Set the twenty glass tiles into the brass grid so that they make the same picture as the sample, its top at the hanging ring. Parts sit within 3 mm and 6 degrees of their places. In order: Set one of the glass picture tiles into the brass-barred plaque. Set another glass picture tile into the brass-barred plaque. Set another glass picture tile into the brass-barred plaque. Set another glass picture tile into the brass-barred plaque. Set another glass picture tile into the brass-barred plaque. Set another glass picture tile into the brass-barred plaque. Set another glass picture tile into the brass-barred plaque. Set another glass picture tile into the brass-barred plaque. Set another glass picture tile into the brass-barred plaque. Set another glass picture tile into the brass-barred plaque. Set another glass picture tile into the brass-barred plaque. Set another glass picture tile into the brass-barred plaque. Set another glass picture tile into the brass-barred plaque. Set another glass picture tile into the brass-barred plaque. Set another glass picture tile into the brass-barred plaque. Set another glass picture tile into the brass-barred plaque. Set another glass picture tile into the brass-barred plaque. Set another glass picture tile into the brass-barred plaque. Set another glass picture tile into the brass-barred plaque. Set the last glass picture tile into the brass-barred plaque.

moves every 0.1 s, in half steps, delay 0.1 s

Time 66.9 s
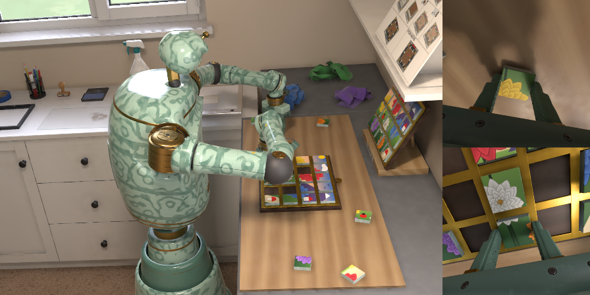C529 R519762656500600500497500400049e521706584 L531766747500600500568500427046e471715786

R499462490500496500500 L501458491500490500500
R503462479500492500515 L500456481500480500500
R507476453500480500500 L501460463500460500500
R510492422500468500500 L502470447499442502500
R514500392499458502500 L504482432499426502500
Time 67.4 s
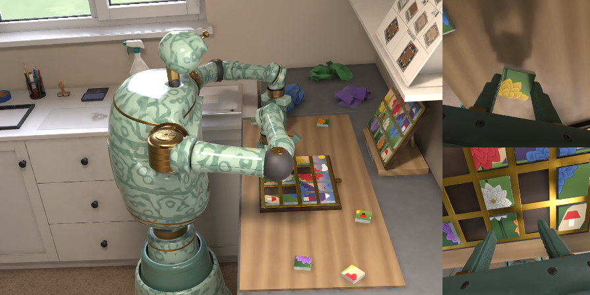C529 R520754651500600500505500400064e521699578 L532757743500600500580500440046e475712785

R516500372499450502500 L504492423501416503500
R517498363499446502500 L504498420501414503500
R518498361499444502500 L504498420499412502500
R518500361499444502500 L504498420500410500500
R516500360500444500500 L503498422500412500500e556500457
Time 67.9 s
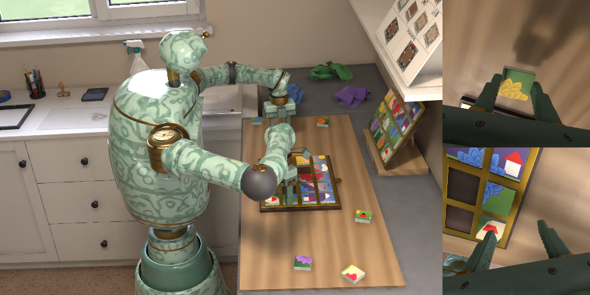C529 R526754617500600500550500413064e507693547 L534755722500600500599500513046e490712778

R516498360500444500500 L503498422499412502500e556498454
R518498361499446502500 L503498422499412502500e555492451
R518500361497446501500 L504500423499412502500
R519502364497444501500 L504502423499412502500
R516504377499450502500 L503502429499420502500
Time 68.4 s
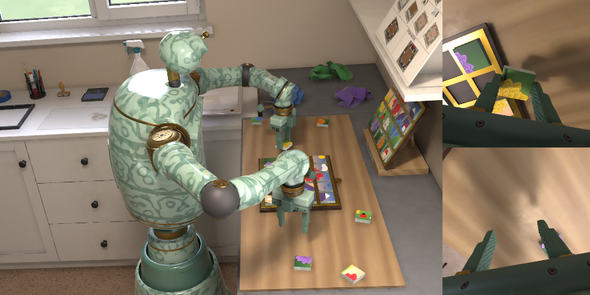C529 R531754579500600501587500450064e483689525 L535755701500600500557500582046e505710765

R513506393499458502500 L501504440500432500500
R512506423498470499500 L501504459500452500500
R507504453498482499500 L501502475500472500500
R502500480497492501500 L499500490498486499500
hold
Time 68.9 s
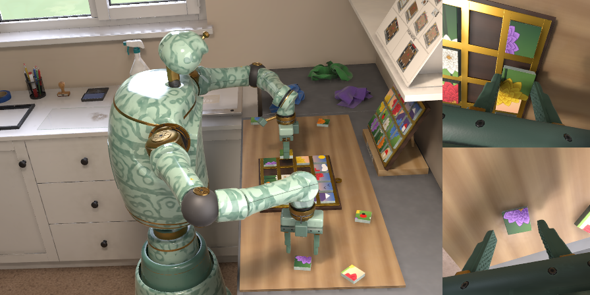C529 R535756554500600501599500483064e472689520 L536756686500600501504499600046e514707754

hold
hold
R500516500500498500500 L498510499e498518496
R500534500 L498522499e496524500
R500542500 L498528499e497522498
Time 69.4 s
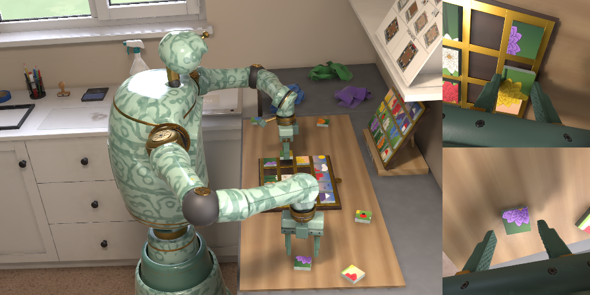C529 R535758554500600500599500484064e472690520 L536758686500600500503500600046e514708754

R499538502 L498526499
R499524502 L498518499
R500512500501500498480 L499512502
R500504500 L499508502
L500504500500500500503
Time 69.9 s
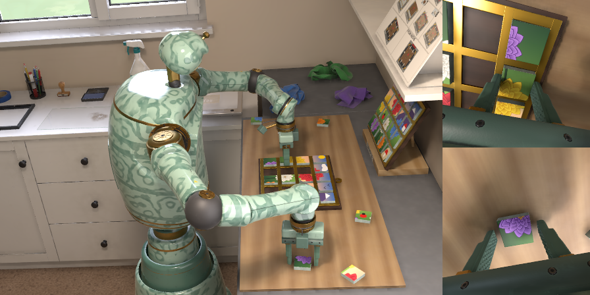C529 R536766554500600500599500484048e474692521 L536763686500600500503500600046e513713754

hold
hold
hold
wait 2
R498484499 L499484502
R499468502 L499468502
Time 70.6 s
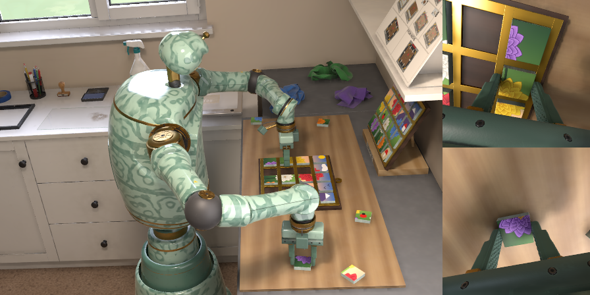C529 R536766554500600501599500484046e473692521 L536764686500600500503500600049e513713754

R498458515 L496458507
R496456533 L492458516500502500515
R492460563500498500500 L490474536
R490470590 L485492559
R487482614500496500500 L479498581
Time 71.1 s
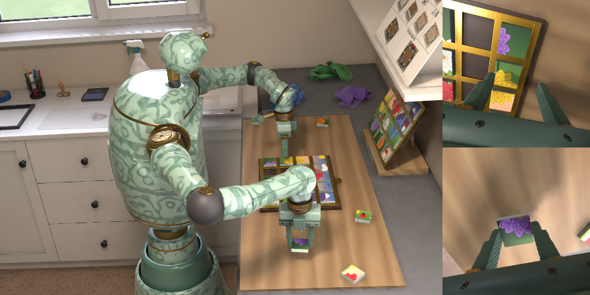C529 R534755564500600500599500485046e475690521 L534755692501600500504500600064e512706758

R485494629500496500500 L476500598500502500500e430500577
R485500633500496500500 L475500604e419498577
R484498635500496500500 L474500606502502501500e414490572
R484498635502496501500 L472500605502502501500
R485500633503496499500 L473500603500502500500
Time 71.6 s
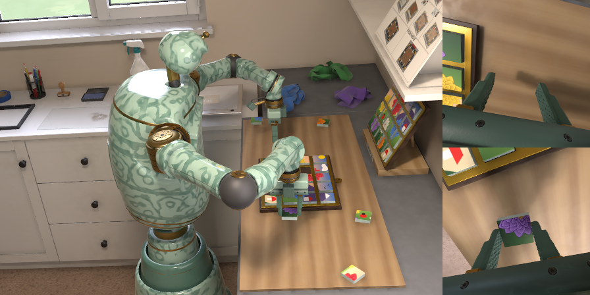C529 R530754595500600499599500488046e494688533 L528755716500600500505500600064e492705778

R484500635501496498500e582500596 L475498604500502500500
R482500634501494498500 L474500606502502501500
R484498635 L474500606503502499500
R485500633502496501500 L475500604
R485502633502496501500 L473500603500502500500
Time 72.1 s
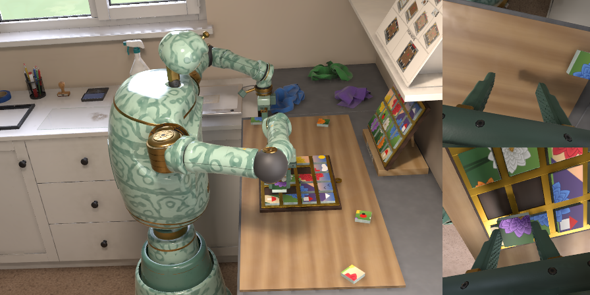C529 R524754635500600499600500493046e516689561 L519755747500600500507500600064e465697791

R485502633503496499500 L473502603500504500500
R485502622503496499500 L476506593
R487506602503496499500 L480508579503502499500
R494506571 L486506554
R497504543 L492502533
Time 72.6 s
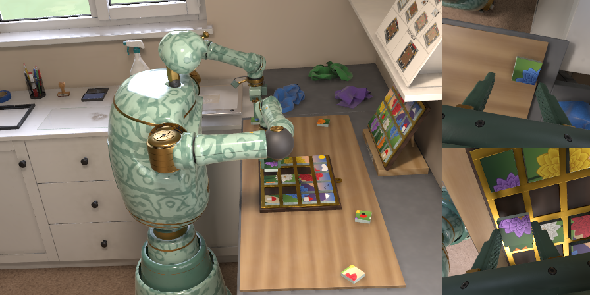C529 R520755665500600500600500496046e523691593 L513756770500600500509500600064e446687792

R499500521 L496500514
L498500503
hold
hold
hold
hold
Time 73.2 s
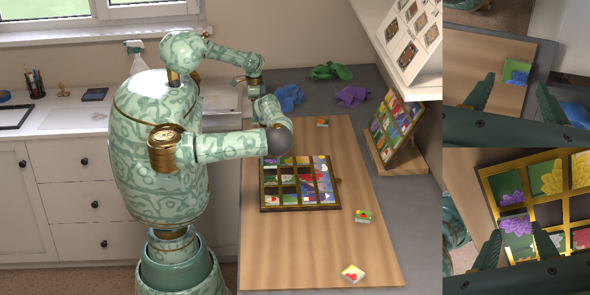C529 R520755671500600500600500497046e523692599 L512757775500600500510500600064e444686792

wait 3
R498512499 L499516497
R497524498 L498534496500502500500
R497526498 L498540499
R498524499 L498536499
R498518499 L498524499
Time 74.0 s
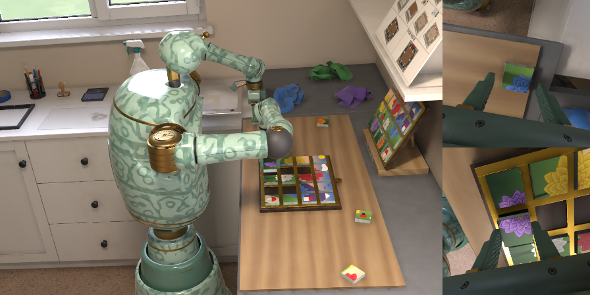C529 R519760671500600500600500497046e523694599 L512763775500600500510500599064e445687792

R498512499 L500512500500500500480
R498508499 L500504500
R498506499500498500503
hold
hold
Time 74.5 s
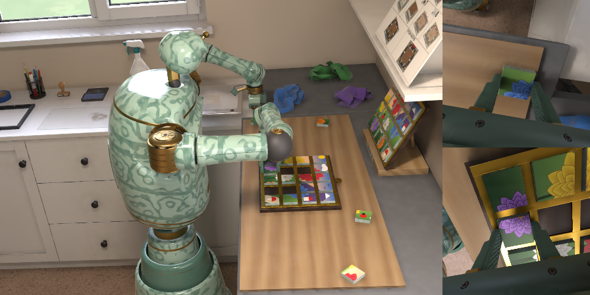C529 R519763671500600501600500497049e523697599 L512766774500600500510500599045e447687793

R500498500
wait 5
R498484499 L498484499
R499468497 L499468497e488500500
R502460492500502500500 L501458487500504500500
R506460483500504500515 L504456470500510500500
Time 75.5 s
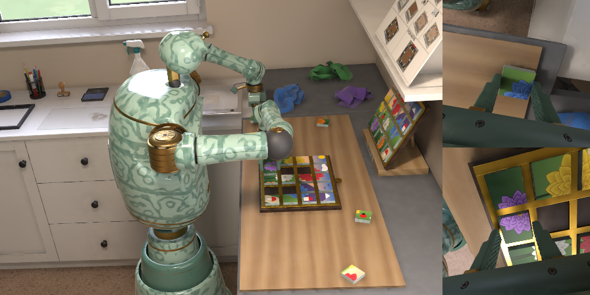C529 R519760670500600501600500498049e523695598 L512763774500600500510500599046e445687792

R514474457500508500500 L508462444500518500500
R524492430500514500500 L511472416500526500500
R535500404499518502500 L515484394500532500500
R541500385499520502500e482502394 L516494384499536502500
R543500379500522500500e473502390 L517498379499540502500
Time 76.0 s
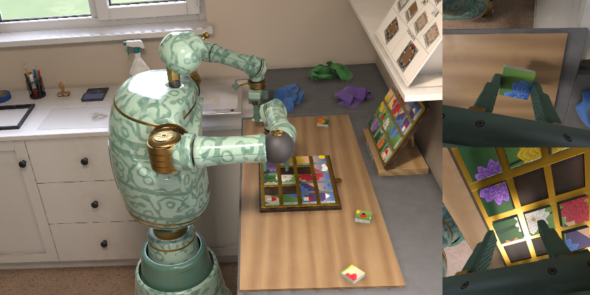C529 R525754656500600501599500487064e522691583 L515755756500600501530499595046e453691792

R544500377498524499500e465498395 L518498378498540499500
R542500376497524501500 L517500379498538499500e610544461
R542500376497522501500 L517500379500538500500
R544500377498522499500 L518498378500540500500
R544498377500524500500 L517498379499538502500
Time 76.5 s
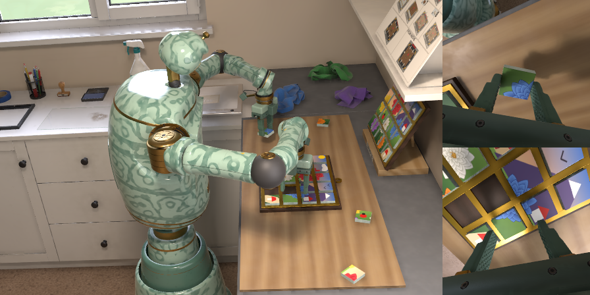C529 R536754626500600500595500468064e513691555 L520755727500600500560500580046e483704784

R542498376500524500500 L517498379497538501500
R541500378498522499500 L515498378498540499500
R543500379497522501500 L517498379498540499500
R543500379497522501500 L517498379498538499500e571516391
R541498378498522499500 L517500379498538499500e558518385
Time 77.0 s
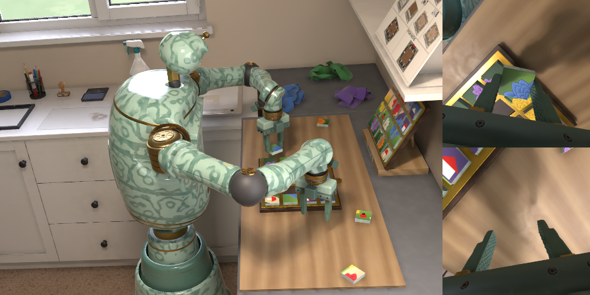C529 R550754589500600501585501447064e500690538 L526755690500600501587500549046e511709759

R541498378498524499500 L517500379498540499500e547516384
R543500379498524499500 L517500379498538499500e535516383
R544502381498522499500 L517502382498538499500e524516383
R538504390498520499500 L516504393497536501500e511518392
R532504407498518499500 L514506408497530501500
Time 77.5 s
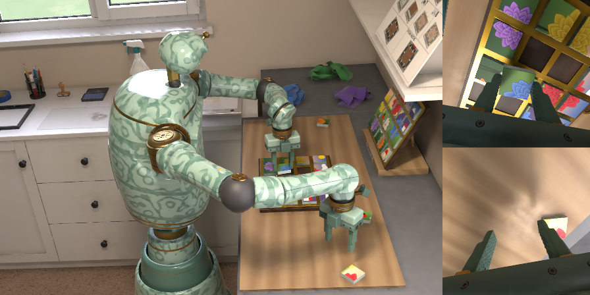C529 R563755555500600501571501429064e494690533 L532755657500600501599500514046e523713726

R524504437498512499500 L510506436497520498500
R514502464498506499500 L508504463497512498500
R506500487 L504502486
hold
hold
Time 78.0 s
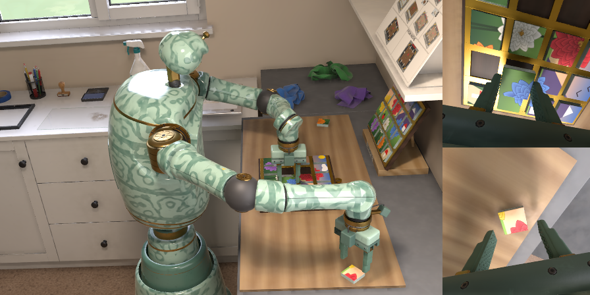C529 R569756540500600500563500423064e497691535 L535756641500600500600500497046e523715711

hold
hold
R502498501
R501498503 L499498502
hold
